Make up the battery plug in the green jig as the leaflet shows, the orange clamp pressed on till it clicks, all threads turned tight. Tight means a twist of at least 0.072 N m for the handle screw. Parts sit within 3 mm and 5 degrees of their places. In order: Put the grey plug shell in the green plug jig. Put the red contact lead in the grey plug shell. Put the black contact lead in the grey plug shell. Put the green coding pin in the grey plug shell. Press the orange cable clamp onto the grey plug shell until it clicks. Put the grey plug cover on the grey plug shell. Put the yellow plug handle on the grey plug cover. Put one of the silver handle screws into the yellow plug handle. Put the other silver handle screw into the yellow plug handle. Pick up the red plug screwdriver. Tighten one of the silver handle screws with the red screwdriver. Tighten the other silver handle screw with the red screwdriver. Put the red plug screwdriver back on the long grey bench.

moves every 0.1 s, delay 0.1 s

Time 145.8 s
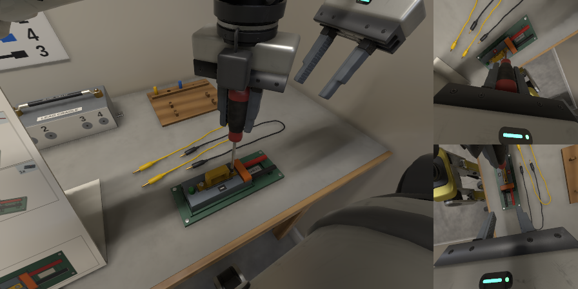C547 R538541320458588479455500589045e611533297 L507550306500600500592500462029e443507275 E470547

L500495500499471500500e502484494
L501498501500453500500e502485494
L501499501500444500500
L501499500500442500500
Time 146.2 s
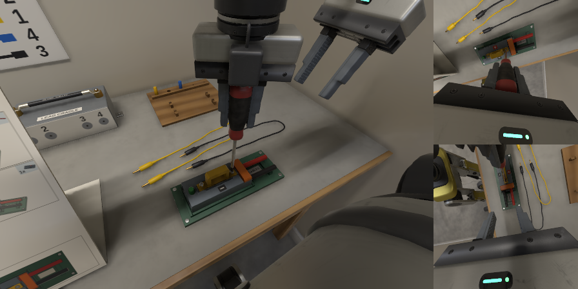C547 R538541320458588479455500589045e611533297 L507549307500600500600500501029e444501273 E470547

L500500500500442500500
L501500500500443500500
L500500500500443500500
L500499501500442500500
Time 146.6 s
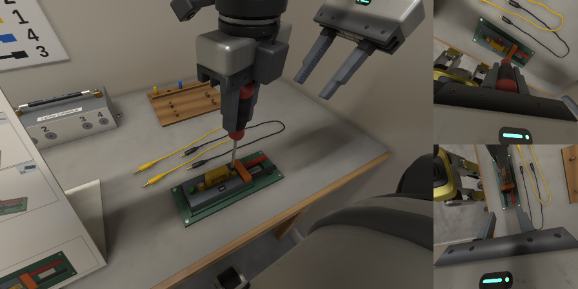C547 R538542320458588479455500589045e611533297 L508549307500600500564500577029e445496271 E470547

L500499501500442500500
L500500501500442500500
L500500501500442500500
L500500500500442500500
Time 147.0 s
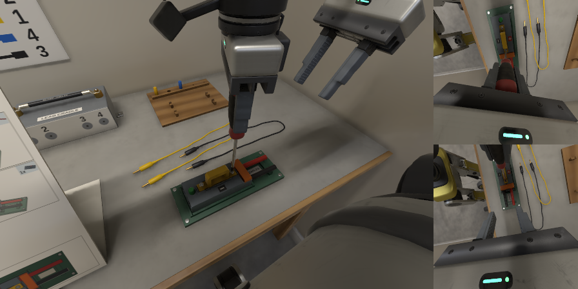C547 R538542319458588479455500589045e611533297 L508549307500600500482500598029e447492268 E470547

L500500500500442500500
L499500500500442501500e504494496
L499499501500443501500e502497497
L499500501500443500500e500500499
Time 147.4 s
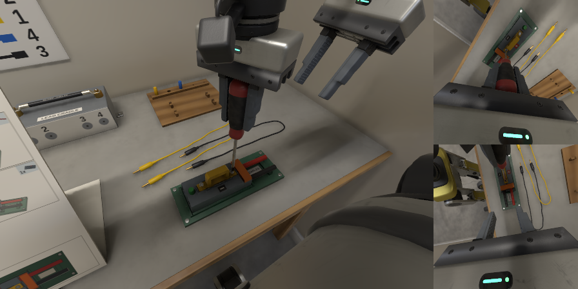C547 R538542320458588479455500589045e611533297 L508549307500600500413500550029e449488266 E470547

L499500500500442500500e500498499
L499500499500442500500e500499500
L500499499500442500500
L500500500500442500500e501498498
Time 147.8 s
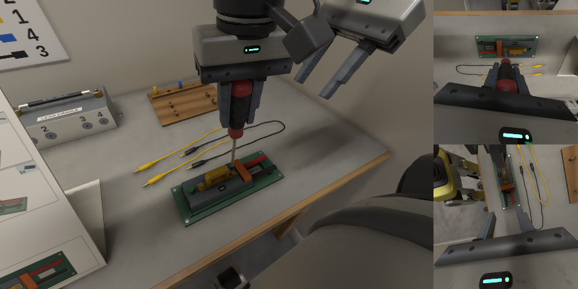C547 R538541320458588479455500589045e611533297 L507549307500600500406500466029e449487265 E470547

L500500500500442500500e500499500
L499501499500446500500e500499500
L499503499500466500500
L500506500500492500500
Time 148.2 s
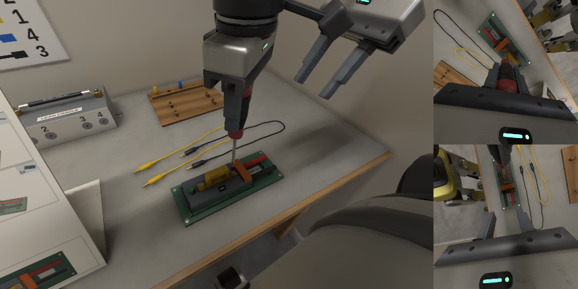C547 R538541320458588479455500589045e611533297 L507549307500600500463500407029e449486264 E470547

L500505501500523500500
L500502501500547500500
L501502501500557500500
L501502501500559500500
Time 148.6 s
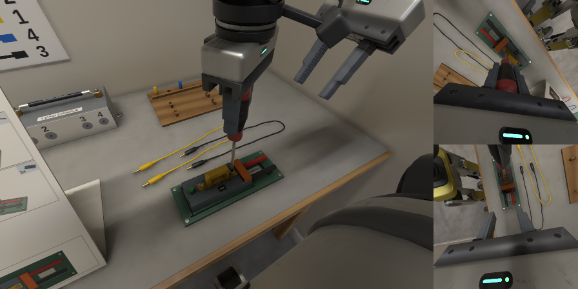C547 R538541320458588479455500589045e611533297 L507550307500600500442500419029e448488266 E470547

L501502501500560500500
L501503501500560499500
L500502500500560499500e496511506
L501502500500560499500
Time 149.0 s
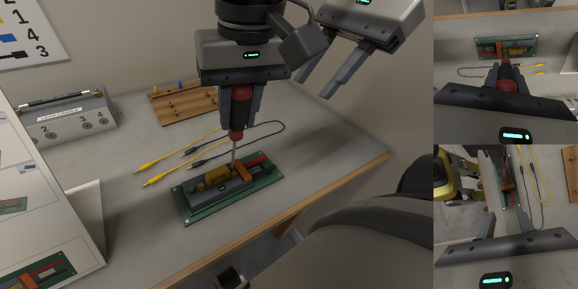C547 R538541320458588479455500589045e611533297 L507550307500600500400500493029e446495270 E470547

L501502500500560500500
L501502500500560500500
L501502500500559499500
L500502500500559499500
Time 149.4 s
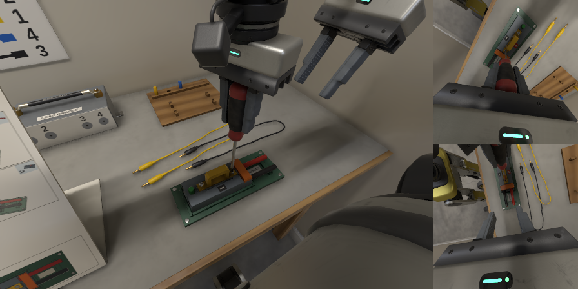C547 R538541320458588479455500589045e611533297 L508550307499600500431500572029e445499272 E470547

L501502499500560499500
L501502499500560500500
L501502499500560500500
L500502499500560499500
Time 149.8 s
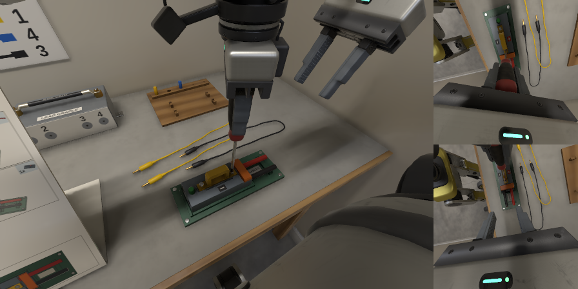C547 R538541320458588479455500589045e611533297 L508550307500600500511500599029e444504274 E470547

L500502500500560499500e498503501
L500502500500560499500e499497499
L500502500500560500500
L500502500500560500500e499500500
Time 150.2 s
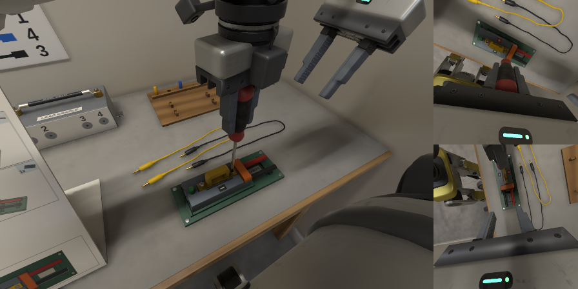C547 R538541320458588479455500589045e611533297 L508550307500600500584500554029e444505275 E470547

L500502500500560500500e499497499
L499502500500556500500
L500502500500535500500
L500502500500513500500
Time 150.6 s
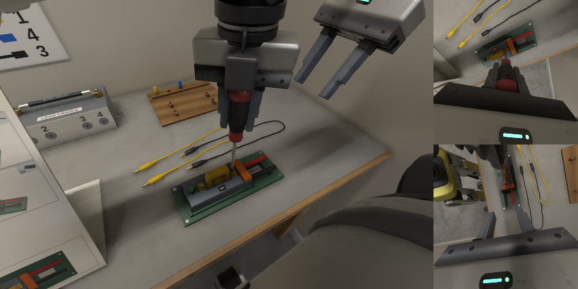C547 R538541320458588479455500589045e611533297 L507550307500600500596500472029e443505275 E470547

hold
hold
L500499500500497500500
L500495500500491500500
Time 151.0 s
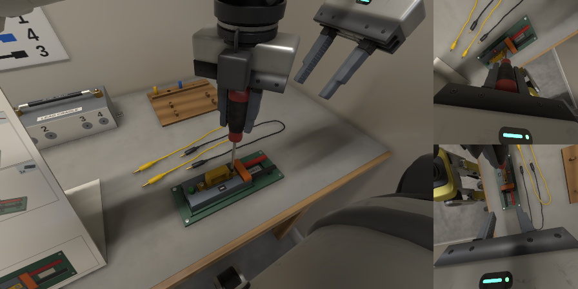C547 R538541320458588479455500589045e611533297 L507550306500600500592500461029e443506275 E470547

L500495500500472500500
L501497500500453500500
L501499500500444500500
L501500500500442500500
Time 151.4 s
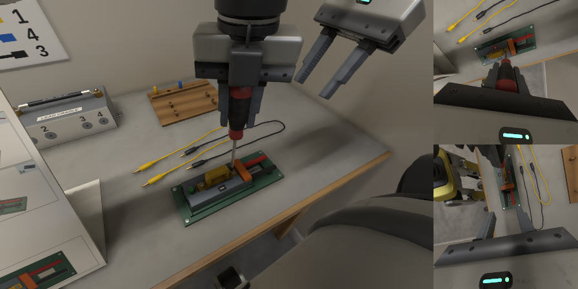C547 R538541319458588479455500589045e611533297 L507549306500600500600500501029e444503274 E470547

L500500501500442499500
L500500501500442500500
L501500500500442500500e503487494
L501500500500443500500
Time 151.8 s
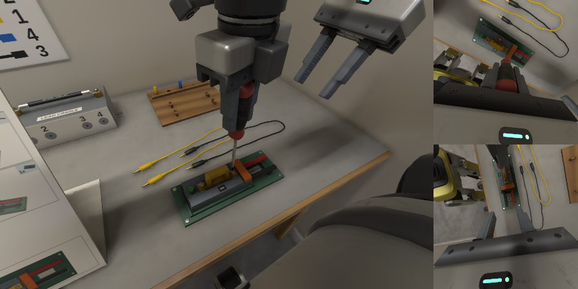C547 R538541320458588479455500589045e611533297 L508549307500600500564500577029e445499272 E470547

L500499501500443500500
L499499501500442500500
L500500501500442500500e505486492
L500500501500442500500
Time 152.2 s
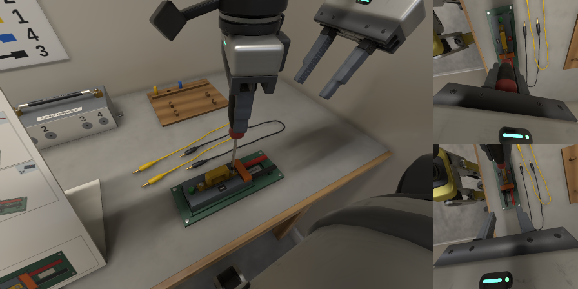C547 R538541319458588479455500589045e611533297 L508549307500600500482500598029e446494270 E470547

L500500500500442500500
L499500500500442500500
L499500500500442500500e504492495
L499499500500443500500
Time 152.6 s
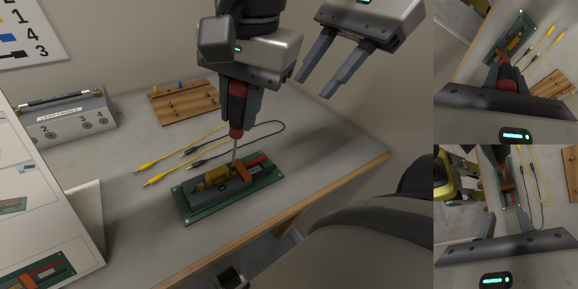C547 R538541319458588479455500589045e611533297 L508549307500600500413500550029e448488266 E470547

L499500500500443500500e501498499
L500500500500442500500e500500500
L499500500499442500500e501499500
L499499499500442500500e500499500
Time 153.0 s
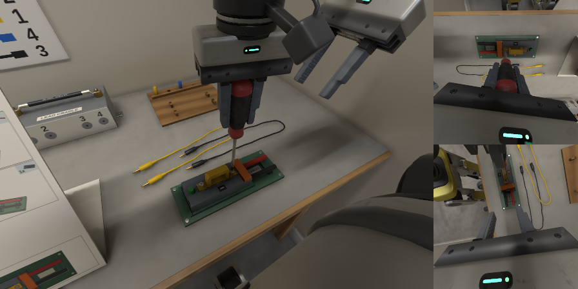C547 R538541319458588479455500589045e611533297 L507549307500600500406501466029e449487265 E470547

L500500499500442501500
L500501499500446500500e501500500
L500503500500466500500
L499506500499492500500
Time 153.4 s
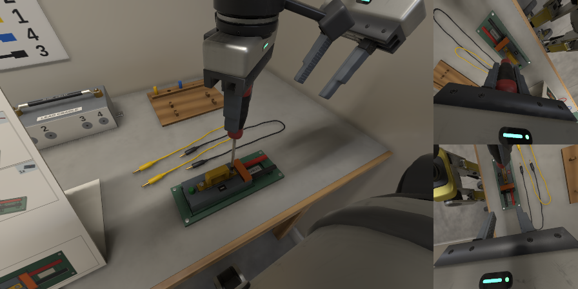C547 R538541320458588479455500589045e611533297 L507549307500600500463500407029e449486264 E470547

L500505500500523500500
L500502500500547500500
L500502501500557500500
L500502501500559500500
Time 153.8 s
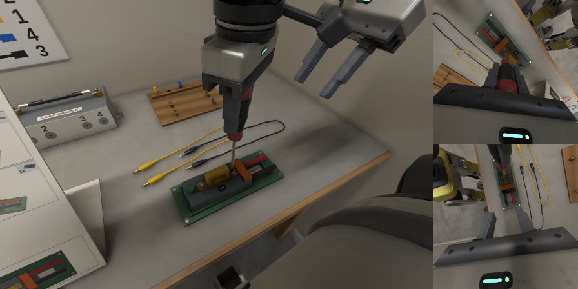C547 R538541320458588479455500589045e611533297 L507550307500600500442500419029e448489267 E470547

L501502501500559500500
L501502501500560500500
L501502501500560499500e496511506
L501502500500560499500
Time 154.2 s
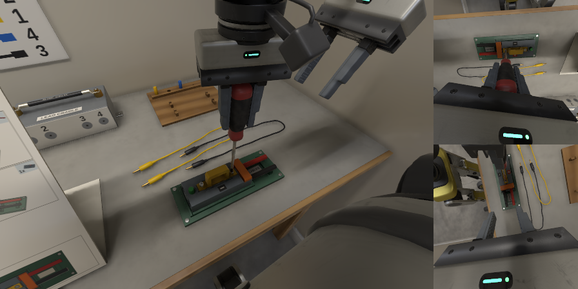C547 R538541320458588479455500589045e611533297 L507550307499600500400499493029e446495270 E470547

L501502500500560499500
L501502500500560499500
L501502500500559499500
L501502499500559500500
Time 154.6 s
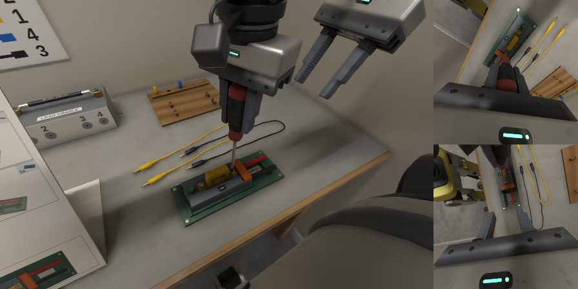C547 R538541320458588479455500589045e611533297 L508550307500600500431500572029e445499272 E470547

L501502499500560500500
L500502499500560499500
L500502500500560499500
L500502500500560500500
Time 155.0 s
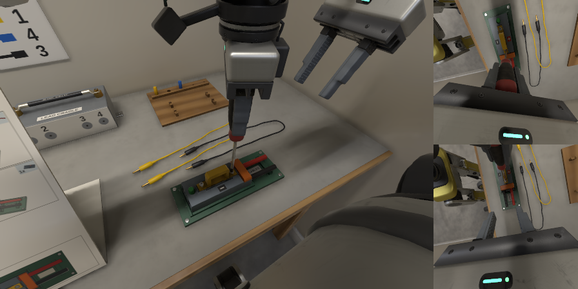C547 R538541320458588479455500589045e611533297 L508550307500600500511500599029e444504274 E470547

L500502500500560500500e500499500
L500502500500560500500
L500502500500560500500e499501500
L500502500500559500500e499498499
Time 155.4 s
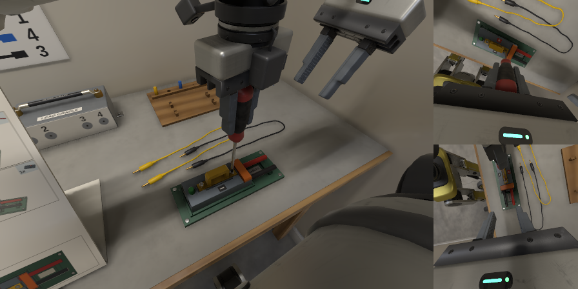C547 R538541320458588479455500589045e611533297 L508550307500600500584500554029e444506275 E470547

L499502500500559500500
L499502500500556500500
L500502500500536500500
L500502500
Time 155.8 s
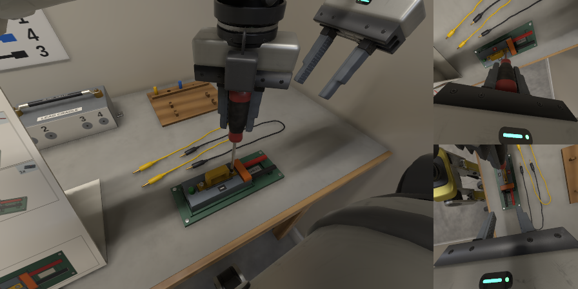C547 R538541320458588479455500589045e611533297 L507550307500600500596500472029e443506275 E470547

hold
hold
L500501500499497500500
L500500500500495500500
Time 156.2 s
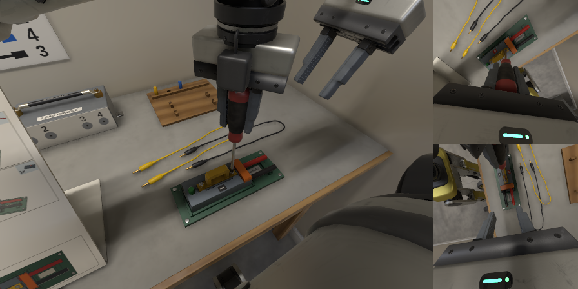C547 R538541320458588479455500589045e611533297 L507550306500600500592500461029e443507275 E470547

L500497500500496500500e500492497
L500495500500495500500e501486495
L500496500500476500500e502484494
L501498500500455500500e502486494
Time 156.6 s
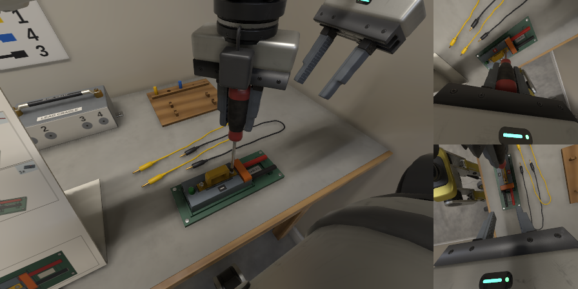C547 R538541319458588479455500589045e611533297 L507549306500600500595500468029e444504274 E470547

L501499500500445500500
L501500500500443500500
L500500501500443500500
L500500501500443500500
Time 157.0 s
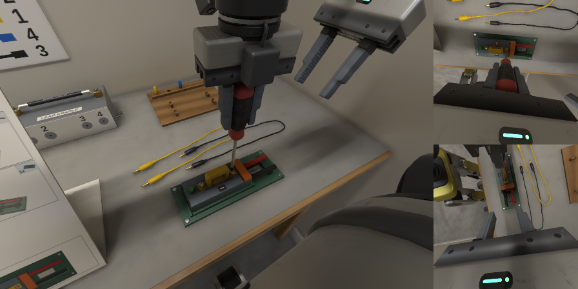C547 R538541319458588479455500589045e611533297 L508549306500600500591500542029e445498272 E470547

L500500500500443500500
L501499500500443500500
L500499501500443500500
L500500501500443500500
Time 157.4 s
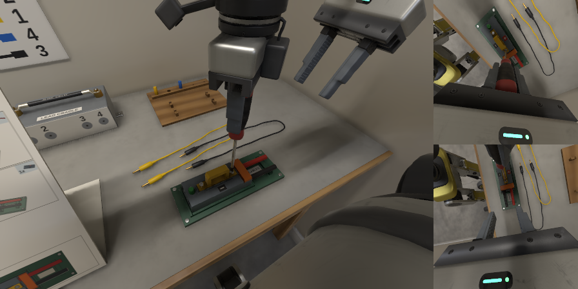C547 R538541320458588479455500589045e611533297 L508549307500600500528500596029e446494270 E470547

L500500501500443500500
L500500501500443500500
L500500501501443500500
L499500500500443501500e504491494
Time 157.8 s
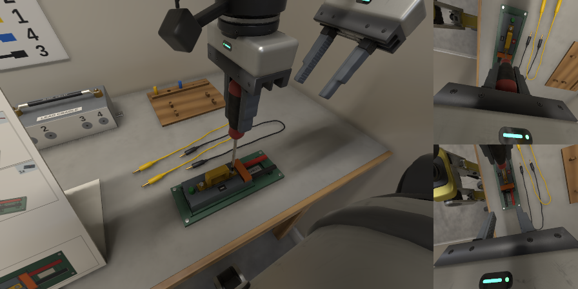C547 R538541319458588479455500589045e611533297 L508549307500600500445501584029e448490267 E470547

L499499500500444500500e501497498
L499500500500444500500
L499500500500443500500e501498499
L500499499500443500500e499500501
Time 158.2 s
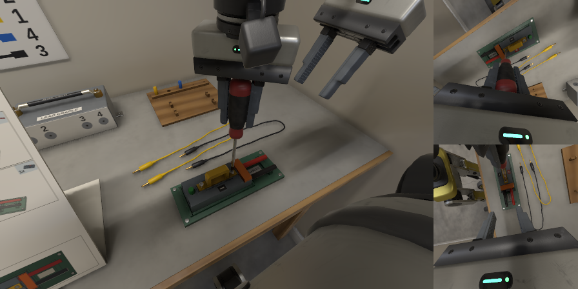C547 R538541319458588479455500589045e611533297 L507549307500600500401500514029e449487265 E470547

L499500500500443500500e500498499
L499500500500443500500e501499499
L500500499499443500500e502498498
L500500499499447500500e500500500
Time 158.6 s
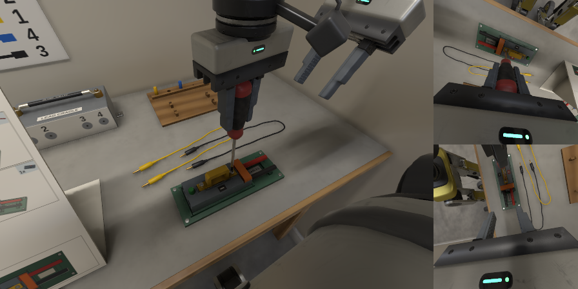C547 R538541319458588479455500589045e611533297 L507549307500600500425500434029e449486265 E470547

L500499500500466500500
hold
L499500500
hold
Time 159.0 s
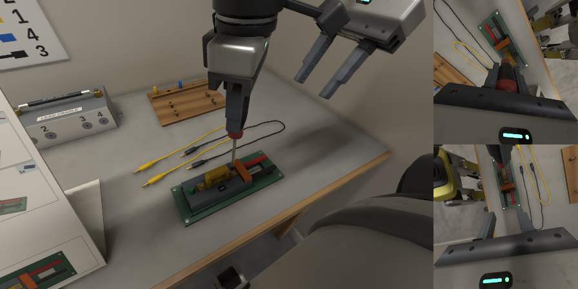C547 R538541320458588479455500589045e611533297 L507549307500600500467500406029e449486265 E470547

hold
L500503500
L500506500500504500500
L500505500500524500500
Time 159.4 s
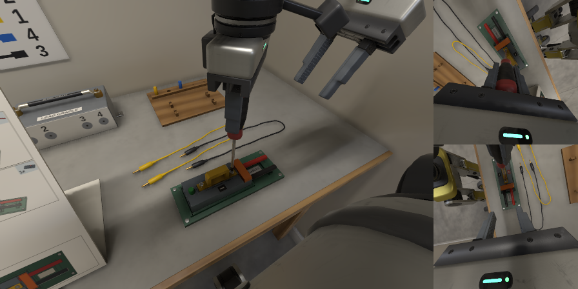C547 R538541319458588479455500589045e611533297 L507549307500600500466500406029e449486265 E470547

L501502501500545500500
L501502501500556500500
L501502501500558500500
L501502500500558500500
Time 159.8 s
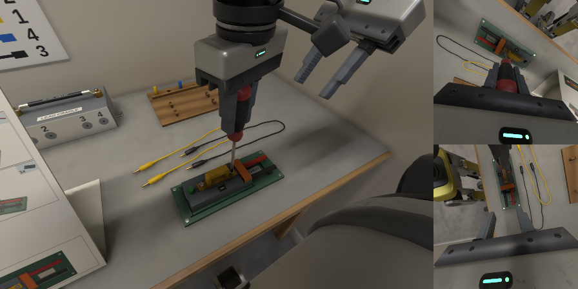C547 R538541320458588479455500589045e611533297 L507550307500600500422500438029e447490268 E470547

L500502500500559500500
L500502500500559499500
L500502500500556499500
L501502500500542500500
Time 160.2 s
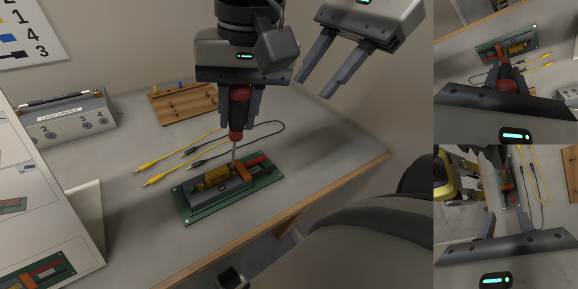C547 R538541320458588479455500589045e611533297 L507550307500600500402500520029e445496271 E470547

L501502500500528500500
L500502500500522500500
L500500500500491500500
hold
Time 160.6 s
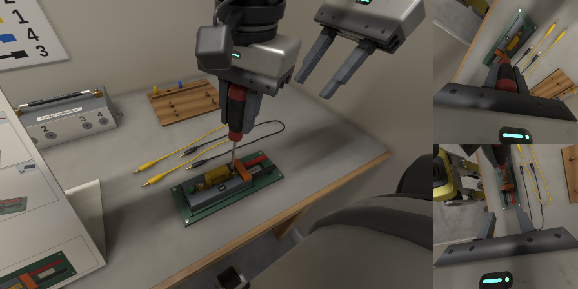C547 R538541320458588479455500589045e611533297 L508550307500600500423500564029e445499272 E470547

hold
hold
hold
L500501500500519500500
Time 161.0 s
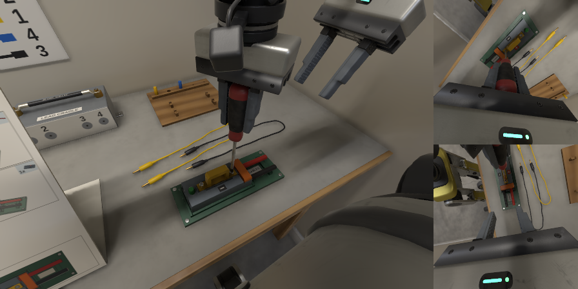C547 R538541319458588479455500589045e611533297 L508550307500600500414500551029e445498272 E470547

L500502500500535500500
L500502499500534500500
L500502500500526500500
L500502500500515500500
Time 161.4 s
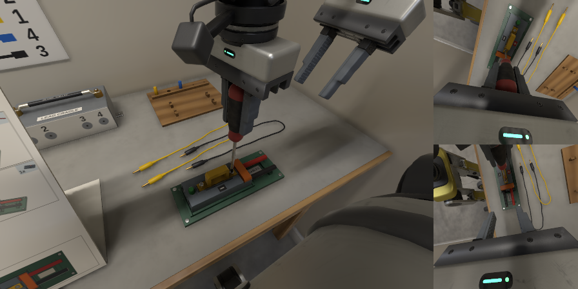C547 R538541320458588479455500589045e611533297 L508550307500600500442500582029e444500273 E470547

hold
hold
hold
L501502501500504500500
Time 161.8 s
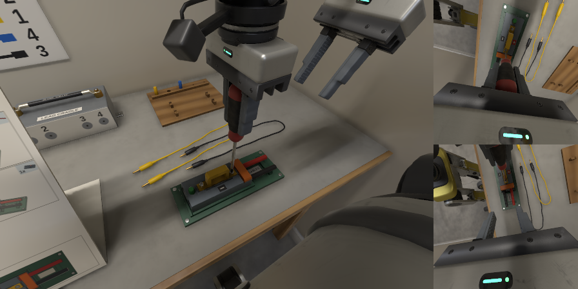C547 R538541320458588479455500589045e611533297 L508550307500600500449500586029e444501273 E470547

L501503501500524500500
L500503500500546499500
L500503500500557499500
L500503500500559499500
